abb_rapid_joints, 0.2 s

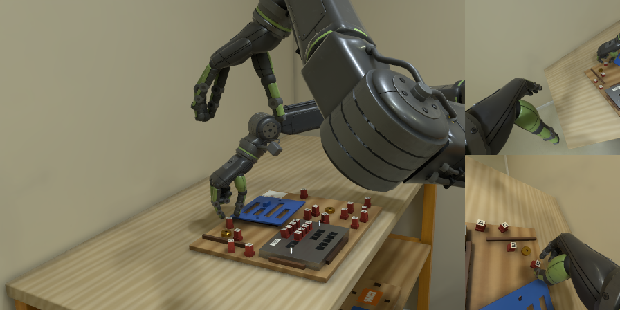R joints 82 25 -90 68 84 -47 0, 629 -65 55, 1 0 -100, 72 69 0, 11, tips 15 28 125, 15 65 125, 7 43 74, -10 40 66, -22 39 60. L joints 116 58 -73 109 -93 100 -130, 442 254 369, 0 0 -100, -100 0 0, 96, tips 15 12 123, 21 -106 124, 4 -106 125, -13 -107 122, -28 -104 102. Torso joints 421. Base. Camera 147 936 515, 40 -87 -27, -91 -41 -5
T_ROB_R: MoveAbsJ [82.4,24.9,-89.7,68.0,84.3,-47.4,-0.1], vmax, fine, tool0;
T_ROB_R: g_MoveTo 10.9;
T_ROB_R: Set_thumb [15.0,28.2,124.6];
T_ROB_R: Set_index [15.4,65.0,125.0];
T_ROB_R: Set_middle [6.6,43.2,74.0];
T_ROB_R: Set_ring [-9.9,40.3,66.1];
T_ROB_R: Set_little [-21.6,38.8,59.7];
T_ROB_L: MoveAbsJ [116.3,57.7,-72.7,109.0,-92.8,99.7,-129.8], vmax, fine, tool0;
T_ROB_L: g_MoveTo 96.0;
T_ROB_L: Set_thumb [15.0,12.0,123.1];
T_ROB_L: Set_index [21.1,-105.7,124.2];
T_ROB_L: Set_middle [4.0,-106.2,125.3];
T_ROB_L: Set_ring [-12.6,-106.9,121.5];
T_ROB_L: Set_little [-28.2,-104.4,102.2];
Set_torso [420.9];
Set_base [0.0,0.0,0.0];

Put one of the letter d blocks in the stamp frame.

T_ROB_R: MoveAbsJ [81.3,24.5,-89.9,67.6,83.7,-46.4,-0.2], vmax, fine, tool0;
T_ROB_R: g_MoveTo 10.2;
T_ROB_R: Set_thumb [15.0,31.1,124.6];
T_ROB_R: Set_index [15.3,63.6,125.5];
T_ROB_R: Set_middle [6.6,43.1,74.1];
T_ROB_R: Set_ring [-10.0,40.6,66.0];
T_ROB_R: Set_little [-21.3,38.7,59.7];
